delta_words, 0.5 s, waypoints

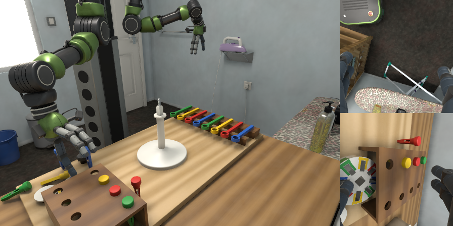R -234 323 447, 63 65 -42, 55 -76 -34, 120, tips 0 -76 142, 12 61 147, -12 62 146. L 169 189 1354, 0 100 0, 51 0 86, 126, tips 0 75 145, 12 -74 147, -12 -74 147. Base. Camera 449, -1 41 91, 100 3 0

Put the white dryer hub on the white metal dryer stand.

R left 18 down 6 away 10 tipnear 13 ccw 34 tipleft 31 close 11t500512504i500500500m500500500 L away 1 tipaway 0 B500500500
